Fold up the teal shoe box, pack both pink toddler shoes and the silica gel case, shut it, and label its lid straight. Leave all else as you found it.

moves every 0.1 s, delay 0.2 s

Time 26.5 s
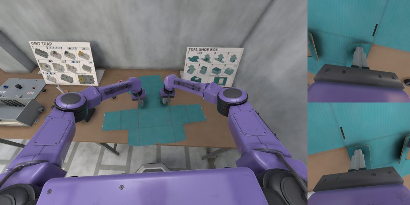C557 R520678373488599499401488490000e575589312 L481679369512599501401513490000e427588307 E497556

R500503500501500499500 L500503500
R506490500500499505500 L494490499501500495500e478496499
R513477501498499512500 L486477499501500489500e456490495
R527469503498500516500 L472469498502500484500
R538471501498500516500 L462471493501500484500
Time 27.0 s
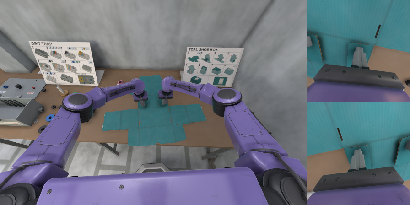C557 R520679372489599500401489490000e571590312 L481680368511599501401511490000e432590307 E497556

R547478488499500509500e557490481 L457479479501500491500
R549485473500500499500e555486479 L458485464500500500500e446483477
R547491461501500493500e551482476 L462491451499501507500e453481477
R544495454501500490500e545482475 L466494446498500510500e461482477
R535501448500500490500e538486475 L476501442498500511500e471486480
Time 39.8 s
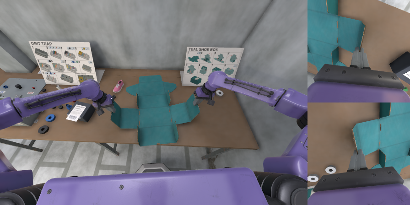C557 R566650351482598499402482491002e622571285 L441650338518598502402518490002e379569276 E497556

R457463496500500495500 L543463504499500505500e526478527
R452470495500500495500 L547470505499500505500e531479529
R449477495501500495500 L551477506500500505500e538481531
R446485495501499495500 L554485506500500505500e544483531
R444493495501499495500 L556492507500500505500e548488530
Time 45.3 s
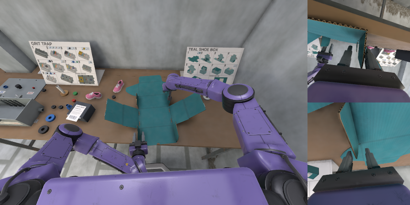C557 R528671394496591542401500490040e578584313 L479673310491541591401500490040e412616288 E497556

R500500500
hold
hold
hold
R500500500500500500480 L501500500500500500480
hold
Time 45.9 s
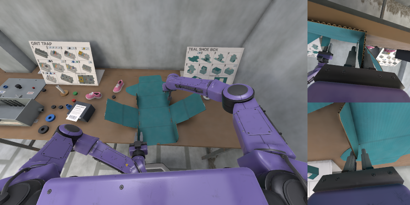C557 R528671394496591542401500490020e578584313 L478673310491540591401500490020e412616288 E497556

hold
L500500500
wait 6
R500497497
R501493494
R501489490
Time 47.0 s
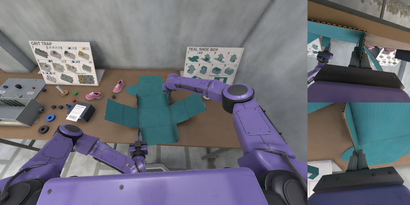C557 R528671394496591542401500490006e578584313 L479673310491540591401500490006e412616287 E497556

R501487487
R501485483e518489496
R502485479
R501485477
R501487475
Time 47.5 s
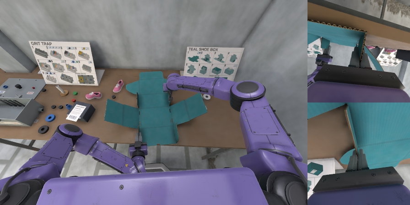C557 R529665389496590543401501490006e583580312 L479673310492540591400500491006e412616288 E497556

R501490473
R501493472
R500495471e515494494
R500496471497500500500e515496493
R500498471498503498500
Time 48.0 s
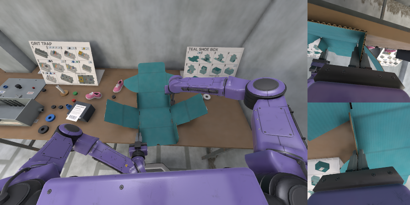C557 R530660379496590544401500490006e591573310 L479673310492541591400500491006e412616288 E497556

R499500472498506497500
R497504471498509496500
R495506469497510496500
R495508469496511498500
R495509471497512500500
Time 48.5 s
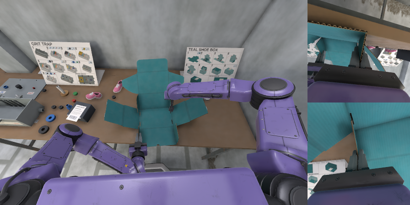C557 R530659367503589545400504500007e594572308 L479674309492541591400499492006e412616288 E497556

R495512472497512502500e495505502
R495513473497512504500e497509501
R496513477497509505500
R498513483499505505500
R500510490499502503500
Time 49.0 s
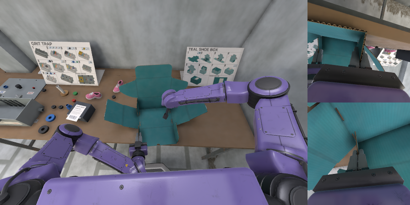C557 R528663355510591541402502519006e592572309 L479673310492541591400500491006e412616288 E497556

R500508495
hold
hold
hold
L499498506493499499500
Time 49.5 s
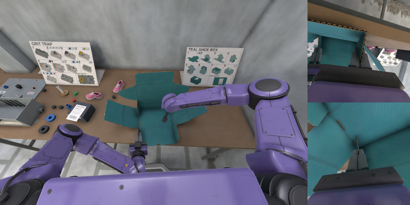C557 R527665352508591541402499522006e593573309 L479673310492541591400500491006e412616288 E497556

L499495509485499498500
R501505501 L499494511480498498500
L499494511479498498500
L498495511479499498500
L498495512478499498500
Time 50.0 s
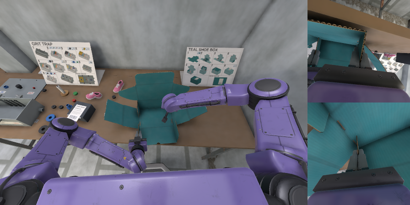C557 R527665352508591541402499522006e593573310 L479671313493557582400500491006e410609292 E497556

L498496512478499498500
L498496512478498498500
L498497512479498498500
L498497512479498498500e490482500
L498498512478499498500e492486499
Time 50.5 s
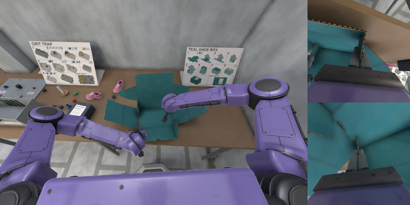C557 R527665352508591541402498522006e593573309 L478669317495581558400500491006e404595297 E497556

L498499513478499498500
L499499512479499498500
L499500513479499498500
L499501513479499499500
L499502513479499499500
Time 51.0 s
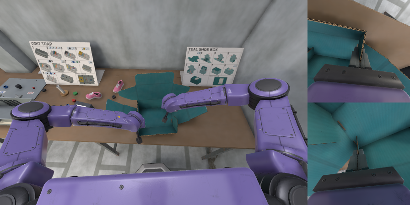C557 R527665352508591541402498522006e593573309 L477667322498596527400501491006e400587296 E497556

L498503512480499498500e509502505
L498503512479499498500e512505506
L499504512479499498500e515507507
L499505512479500498500e518507508
L499506511480500498500e521509509
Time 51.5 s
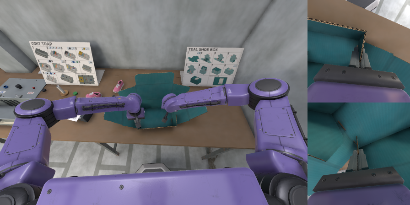C557 R527665352508591541402499522006e593573309 L477668327501600493400501490006e403586299 E497556

L499507511480500498500e524510509
L499508510481500498500e526513508
L499508509483500498500
R501503502 L500506505489500499500
R501503502
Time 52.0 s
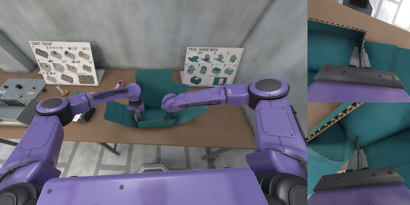C557 R528665352508591541402499522006e593573309 L476671332504592460400500490006e413590303 E497556

R500502503499500499500
R500502504
hold
R500502503
hold
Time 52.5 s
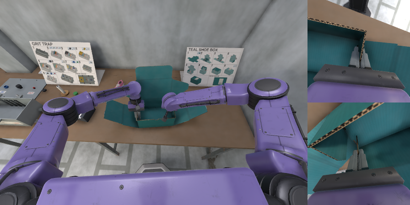C557 R528665353508591540402499522006e593573310 L476671334504590456400500491006e417591304 E497556

hold
R500502502500500499510
R500502502500500500506
R499501502500500500500
hold
R499500502500500500504
R499498502
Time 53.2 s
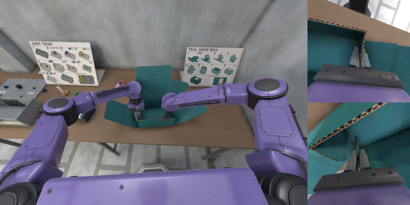C557 R528665353509591540402500522012e592573310 L476671334505590456400500490006e417591304 E497556

R499485501
R499463498e510481495
R507448497498498501500e521472488
R521447497494495503500e535474478
R537457499490492505500e549484467 L499505499497500500500
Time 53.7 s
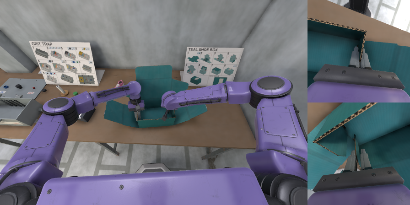C557 R527659353509591541402499522016e594570309 L476670333505590456401500490006e417591304 E497556

R550471501487489508500e555497458
R558480502485487509540e552504454 L500505499
R561484503484486510540e543506455
R561485502484486510540e534507459
R561485503484486510540
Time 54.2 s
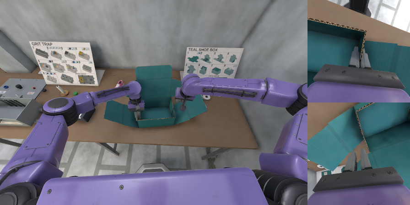C557 R544640351495596527401493509018e614564294 L476671334505590456401500490006e417591304 E497556

R561490503486487511536
R561499504488490513500
R560511505491493514500 L499505499
R558521507494496515500
R549533507497499515500
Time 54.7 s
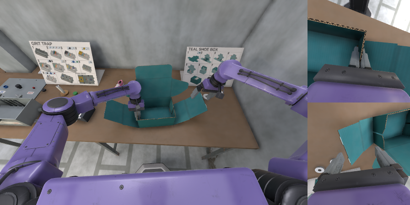C557 R572634351475597502403475492094e626566279 L476670334505590456401500490006e417591304 E497556

R536544505498500516500
R521542503499501513500
R509526503
hold
hold
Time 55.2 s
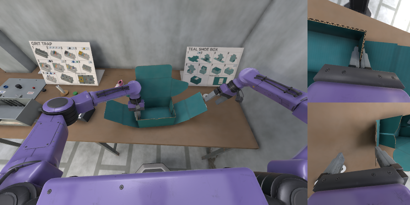C557 R592649353452587495413451491094e626573278 L476670334505590456401500490006e417591304 E497556

hold
R500501501
hold
hold
R499502503
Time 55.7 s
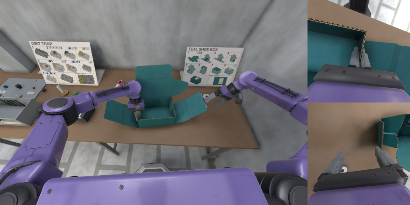C557 R593651353450587496414450491094e626573278 L476670334505590456401500490006e417591304 E497556

hold
hold
hold
R489514499499500503500e498507501
R477526497499500507500e496513505
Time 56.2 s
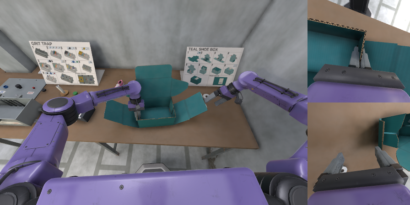C557 R593651354450587496414450491094e626574278 L476670334505590456401500490006e417591304 E497556

R467531496499501509500e495515506
R463523497499501510500
R459506496499501510500
R457490497499500511500
R456479497499500510500
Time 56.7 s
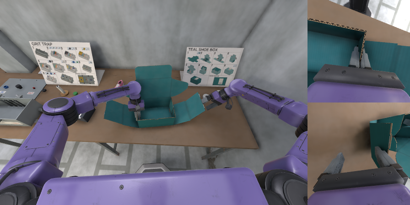C557 R581661352440580495420440493094e624579281 L476670334505590456401500490006e417591304 E497556

R456478497499500510500
R454481497499500509500
R453485497499500508500
R452491497499500505500e495503507
R453496497
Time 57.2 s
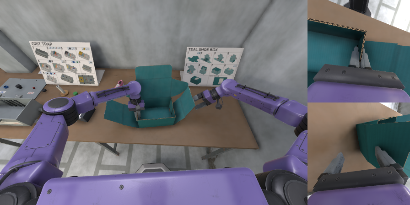C557 R560653350429570494430428494094e624578282 L476670334505590456401500490006e417591304 E497556

R453501497500500499500
R455504498501500495500
R460507498501500488500
R467508499502500483500
R476507499502500480500
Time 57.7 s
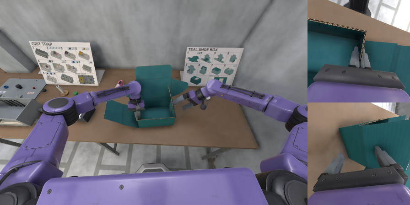C557 R539652348429571494430429494094e620578287 L476670334505590456401500490006e417591304 E497556

R483507500502500479500e479481522
R489508500502500478500
R491509501502500478500
R493510501502500478500
R495512502502500478500
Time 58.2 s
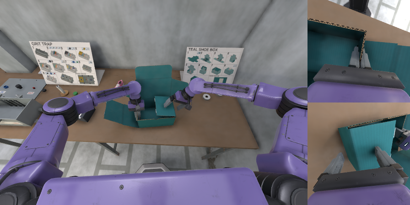C557 R529655347455589497411455492094e611570298 L476670334504590456400500490006e417591304 E497556

R496515502502500478500
R497519502502501478500e458489521
R496525502502501478500e455496520
R497531502502500479496
R503530502501500481500
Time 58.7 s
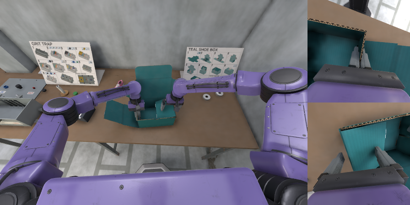C557 R527661347488599500401488492094e594561308 L476670334504590456400500490006e417591304 E497556

R511525502501500485474
R515515502501500490500
R514509502501500494490
R512504502500500497482
R509501502500500499478
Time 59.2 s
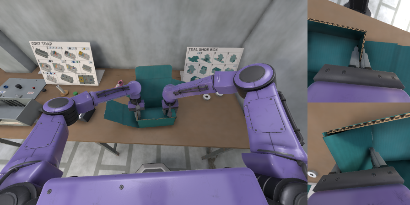C557 R530672347512599501401512492054e578563314 L477670334505590456401500490006e417591304 E497556

R508500502500500501500
R505500501500500501490
R505500501500500502500
R503500501499500501493
R503500501
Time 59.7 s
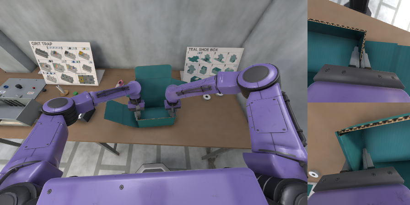C557 R533672348511599502401512492025e581563313 L476670334505590456400501490006e417591304 E497556

R503500501500500499493
R503501501500500500500
R502501501500500500500
R501501501499500501500e505504499
R501501501500500502500
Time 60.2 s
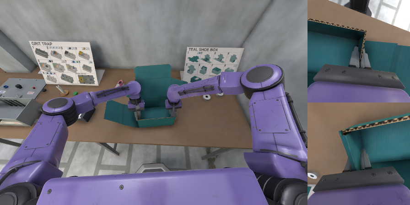C557 R534672348508600501401508492016e583563312 L477670334505590456400501490006e417591304 E497556

R501501501500500502496
R502501501500500500509
hold
R502500501
hold
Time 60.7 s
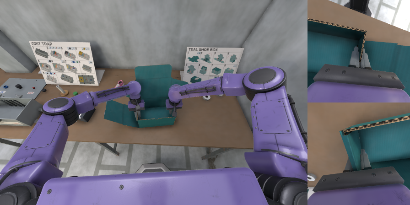C557 R534672348505600501400505491015e586564312 L477670334505590456400501490006e417591304 E497556

hold
hold
R501504501500500500500
R501507501500500501500
R501508501
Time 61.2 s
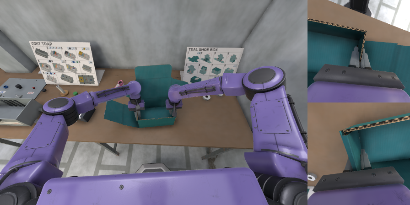C557 R534672348505600501401505491015e585564312 L477670334505590456400501490006e417591304 E497556

R501509501
R502509501
R502510501
R502511501
R502512501
